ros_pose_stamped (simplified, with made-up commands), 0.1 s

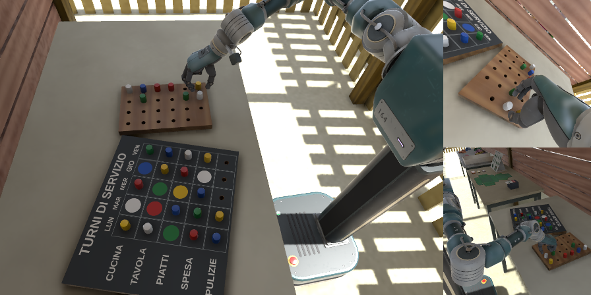R 476 -358 74, 0 1 -100, 100 -5 -1, 34, tips 15 22 124, 24 71 126, 6 71 125, -10 40 66, -22 39 60. Base. Camera 574 315 715, -16 -55 -82, -98 18 7
pose: {position: {x: 0.4764, y: -0.3580, z: 0.0739}, orientation: {x: -0.723, y: -0.691, z: -0.001, w: 0.004}}
gripper: {position: 0.0341}
thumb: {thumb_x: 0.0147, thumb_y: 0.0222, thumb_z: 0.1243}
index: {index_x: 0.0237, index_y: 0.0712, index_z: 0.1256}
middle: {middle_x: 0.0062, middle_y: 0.0714, middle_z: 0.1252}
ring: {ring_x: -0.0101, ring_y: 0.0400, ring_z: 0.0661}
little: {little_x: -0.0215, little_y: 0.0390, little_z: 0.0596}
base: {forward: 0.0000, left: 0.0000, turn_left: 0.000}

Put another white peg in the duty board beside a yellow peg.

pose: {position: {x: 0.4765, y: -0.3580, z: 0.0726}, orientation: {x: -0.725, y: -0.688, z: 0.002, w: 0.003}}
gripper: {position: 0.0337}
thumb: {thumb_x: 0.0148, thumb_y: 0.0230, thumb_z: 0.1243}
index: {index_x: 0.0240, index_y: 0.0705, index_z: 0.1256}
middle: {middle_x: 0.0062, middle_y: 0.0706, middle_z: 0.1251}
ring: {ring_x: -0.0102, ring_y: 0.0401, ring_z: 0.0662}
little: {little_x: -0.0215, little_y: 0.0389, little_z: 0.0595}
